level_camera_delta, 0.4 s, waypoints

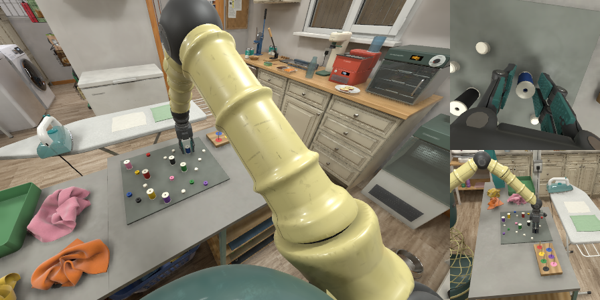R -211 583 700, 0 100 1, 95 0 32, 41. Base. Camera 626, 0 65 76, 100 0 0

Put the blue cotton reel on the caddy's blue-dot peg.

R500500500500500500460 B500500500
